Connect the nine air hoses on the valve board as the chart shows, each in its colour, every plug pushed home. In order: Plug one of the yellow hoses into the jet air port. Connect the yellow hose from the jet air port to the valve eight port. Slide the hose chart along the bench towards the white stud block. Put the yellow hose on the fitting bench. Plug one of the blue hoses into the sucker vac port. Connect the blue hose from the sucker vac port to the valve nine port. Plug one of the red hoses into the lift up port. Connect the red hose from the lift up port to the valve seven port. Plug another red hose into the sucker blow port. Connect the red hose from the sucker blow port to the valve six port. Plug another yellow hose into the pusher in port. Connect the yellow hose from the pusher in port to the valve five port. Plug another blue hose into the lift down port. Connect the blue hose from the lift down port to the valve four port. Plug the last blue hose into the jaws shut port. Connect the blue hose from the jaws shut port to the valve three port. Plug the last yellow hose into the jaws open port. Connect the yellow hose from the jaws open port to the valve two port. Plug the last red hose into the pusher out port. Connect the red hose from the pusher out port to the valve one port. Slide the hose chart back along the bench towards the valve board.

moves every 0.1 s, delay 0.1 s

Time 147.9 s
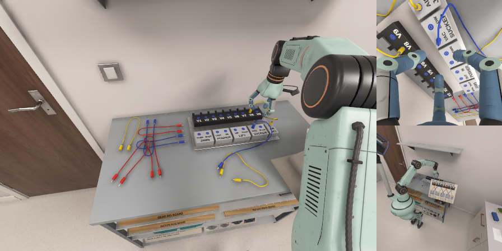C547 R583622386500600500422500438050t500467647i529517646m472516646e565537304

R460503460500524500500t500507498i492495498m509495498
R461504461500527501500t500506500i496498500m504498500
R462505463500528501500t500505500
R462505462500528500500t500503501i498499501m502499501
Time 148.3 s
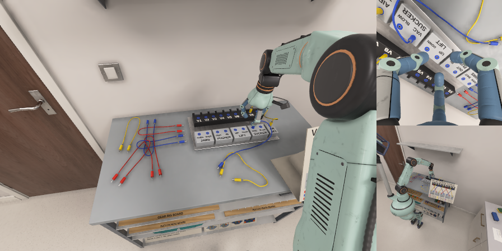C547 R568624371501600500406501467037t500474646i523513645m478513646e557525292

R461505461499528500500t500502500i497498500m503498500
R462507462499528501500i497498500
R464514465500528501500t500507498i493496497m507496497
R467523468500528501500t500501500i498499500m501500500
